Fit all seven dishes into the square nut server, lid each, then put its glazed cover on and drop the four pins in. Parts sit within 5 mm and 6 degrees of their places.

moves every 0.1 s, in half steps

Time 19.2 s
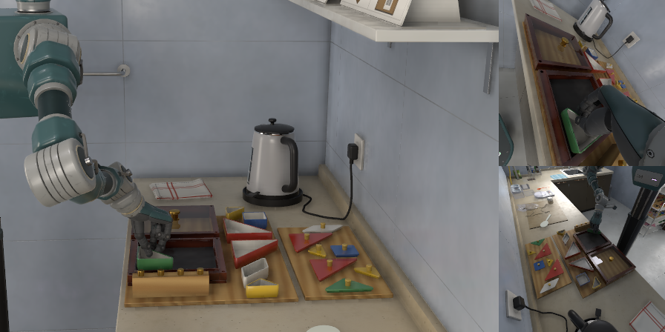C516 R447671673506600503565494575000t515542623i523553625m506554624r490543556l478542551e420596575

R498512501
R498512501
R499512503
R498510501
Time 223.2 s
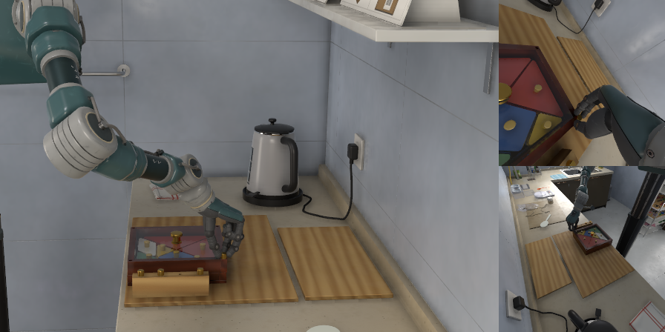C516 R488665660505600497582498557008t514534625i524556626m506558626r490543556l478542551e428585582

Rt500498500i500502500m500502500
Rt500496500i500504500m500504500
Rt500493500i500509500m500508500r500498504l501498502
Rt501495500r500499503l500499502
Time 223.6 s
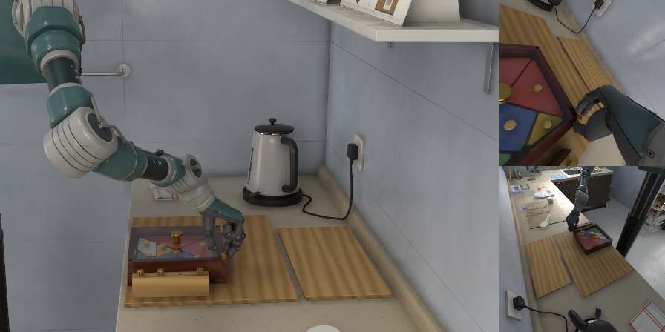C516 R488665660505600497582498557021t514528625i524563626m506565626r490541558l479541552e428585582

Rm500503499r500498507l500498505
Rl500500504
Rr500500504l500500502
Rr500500502l500500502
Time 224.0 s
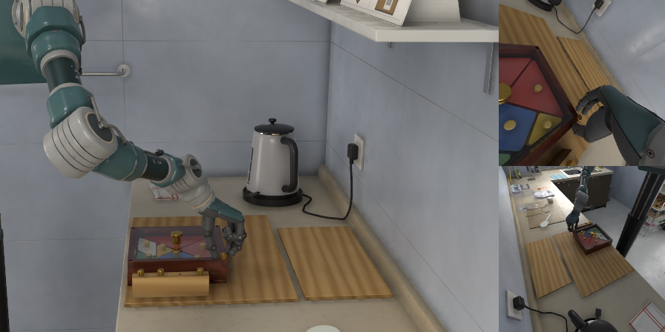C516 R488665660505600497582498557024t515527625i524566626m506566625r490541564l478540556e428585582

R498486501t500499500i500501500m500501500r500500502
R498468501
R488460488500506500500r500500501l501500501
R471466467501514502500l501500501
